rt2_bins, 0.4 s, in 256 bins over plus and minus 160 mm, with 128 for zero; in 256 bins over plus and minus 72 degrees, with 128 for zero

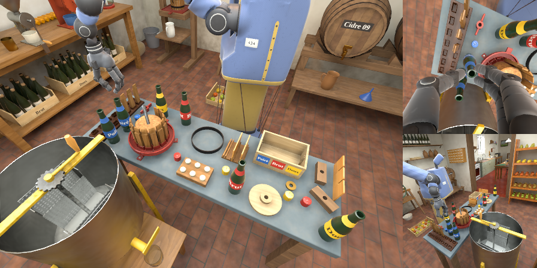R 513 -686 268, 1 6 -100, 2 100 6, 19, tips 0 -22 176, 15 20 178, -15 20 178. Base. Camera 1216 -145 824, -65 -10 -75, -17 99 1

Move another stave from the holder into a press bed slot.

0 98 97 82 126 128 108 224 128 128 128 128 128 128 128 128 128 128 128 128
